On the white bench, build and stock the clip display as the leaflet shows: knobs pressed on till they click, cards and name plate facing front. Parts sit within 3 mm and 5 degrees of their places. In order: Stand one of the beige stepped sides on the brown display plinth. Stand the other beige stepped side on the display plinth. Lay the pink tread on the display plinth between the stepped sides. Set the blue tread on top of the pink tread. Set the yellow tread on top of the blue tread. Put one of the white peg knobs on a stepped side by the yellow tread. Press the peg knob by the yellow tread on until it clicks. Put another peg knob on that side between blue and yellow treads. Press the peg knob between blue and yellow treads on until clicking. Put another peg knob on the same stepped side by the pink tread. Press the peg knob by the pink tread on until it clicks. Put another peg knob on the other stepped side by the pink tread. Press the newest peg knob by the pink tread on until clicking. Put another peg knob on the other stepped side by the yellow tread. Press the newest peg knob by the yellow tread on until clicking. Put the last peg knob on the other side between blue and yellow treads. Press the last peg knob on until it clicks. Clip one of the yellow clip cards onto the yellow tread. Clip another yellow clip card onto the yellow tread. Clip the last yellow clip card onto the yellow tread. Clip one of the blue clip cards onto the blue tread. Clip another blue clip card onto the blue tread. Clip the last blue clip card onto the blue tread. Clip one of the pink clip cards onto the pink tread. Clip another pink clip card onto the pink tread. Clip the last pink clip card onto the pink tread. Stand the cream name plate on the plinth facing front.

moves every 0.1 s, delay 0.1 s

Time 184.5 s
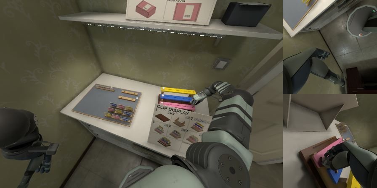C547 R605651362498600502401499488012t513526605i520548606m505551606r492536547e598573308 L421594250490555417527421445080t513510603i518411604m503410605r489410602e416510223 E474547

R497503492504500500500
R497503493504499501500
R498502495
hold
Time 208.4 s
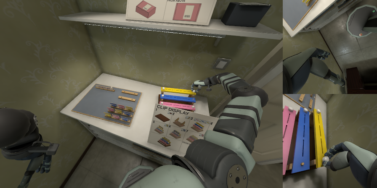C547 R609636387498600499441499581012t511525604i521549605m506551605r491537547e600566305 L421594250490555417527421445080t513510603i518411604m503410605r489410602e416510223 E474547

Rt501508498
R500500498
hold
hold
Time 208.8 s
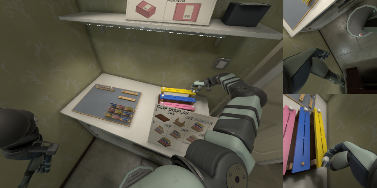C547 R609637387498600500441499581012t512525604i521549605m506551605r491537547e600567306 L421594250490555417527421445080t513510603i518411604m503410605r489410602e416510223 E474547

hold
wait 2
Rt501504499i499498499m500498499
Rt500499500i500499500m500499500
Ri500501500m500501500
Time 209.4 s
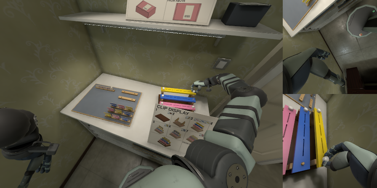C547 R609637387498600500442499581013t512525604i520549605m506551605r491537547e600567306 L421594250490555417527421445080t513510603i518411604m503410605r489410602e416510223 E474547

hold
Rt500499500i500502500m500501500
Rm500502500
Rt500495500i500506500m500506500
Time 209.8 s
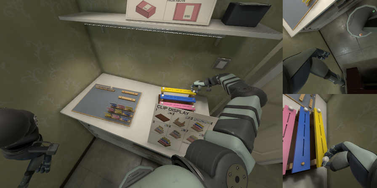C547 R609637387498600499442499581016t512523604i521551606m506553605r491537547e600567306 L421594250490555417527421445080t513510603i518411604m503410605r489410602e416510223 E474547

Ri500507500r500499504
Rt501497500
Rt501500500i499503500r500499504
Rr501499504
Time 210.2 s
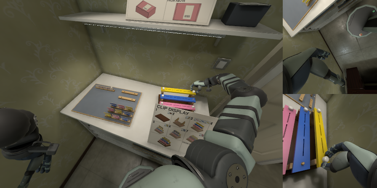C547 R609637387498600499442499581026t512519604i521557606m506558605r491536550e600567306 L421594250490555417527421445080t513510603i518411604m503410605r489410602e416510223 E474547

Rt500501500r501499504
hold
Rr500499502
R498494499
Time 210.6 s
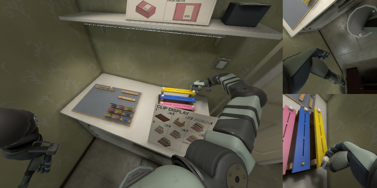C547 R609637387498600499442499581025t513520604i520558606m506558605r492534554e600567306 L421594250490555417527421445080t513510603i518411604m503410605r489410602e416510223 E474547

R497487500
R495485503
R492490507501500499500
R492496507
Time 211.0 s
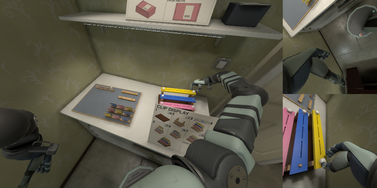C547 R607633389498600500441499581025t513520604i520558606m506558605r492534555e599565307 L421594250490555417527421445080t513510603i518411604m503410605r489410602e416510223 E474547

hold
hold
R500498498
hold
